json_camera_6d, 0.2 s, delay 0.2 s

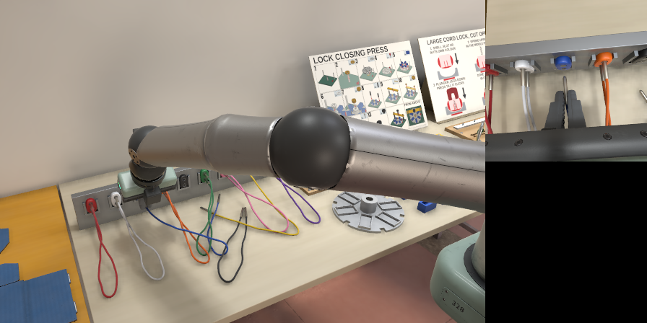R -219 93 935, -23 53 81, 89 -23 40, 5. Camera 606, 0 -87 -49
{"arm": {"position": [-0.219, 0.093, 0.935], "rotation": [-0.401, -0.813, 0.421, 0.887, -0.230, 0.401], "gripper": 0.005}}

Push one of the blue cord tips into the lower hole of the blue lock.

{"arm": {"position": [-0.221, 0.091, 0.939], "rotation": [-0.401, -0.814, 0.419, 0.886, -0.230, 0.402], "gripper": 0.000}}
